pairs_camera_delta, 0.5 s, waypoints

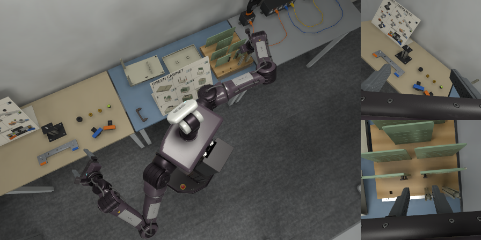R 418 -471 1592, -16 -3 99, 90 -42 14, 40. L -484 201 1141, -69 -47 55, 51 -86 -9, 110. Base. Camera 2406, 2 -27 -96

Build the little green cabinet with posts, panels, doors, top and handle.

R: position x=+17 y=+21 z=+61 rotation rx=+0.1 ry=+0.0 rz=-0.2 | L: position x=+0 y=-1 z=+0 | base forward=+0 left=+0 turn_left=+0.0
